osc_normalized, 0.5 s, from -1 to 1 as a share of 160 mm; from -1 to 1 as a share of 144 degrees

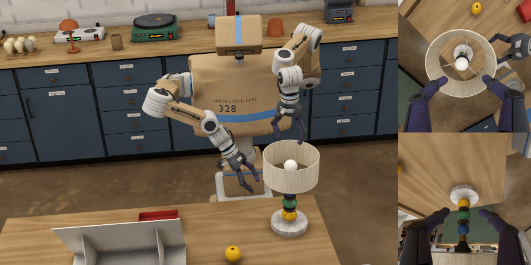R 382 5 172, 23 51 -83, -91 41 0, 56, tips 0 -37 146, 0 36 146. L 431 126 398, 0 0 -100, -61 -79 0, 67, tips 0 43 147, 0 -41 147. Base. Camera 1934 -184 1328, -86 0 -51, 4 100 -7

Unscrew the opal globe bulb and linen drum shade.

[0.000, 0.000, 0.000, 0.000, 0.000, 0.000, 0.10, 0.000, 0.000, 0.000, 0.000, 0.000, 0.000, 0.003, -0.019, -0.099, -0.001, 0.002, -0.060, -0.07, 0.000, 0.000, 0.000, 0.000, 0.000, 0.000, 0.000, 0.000, 0.000]
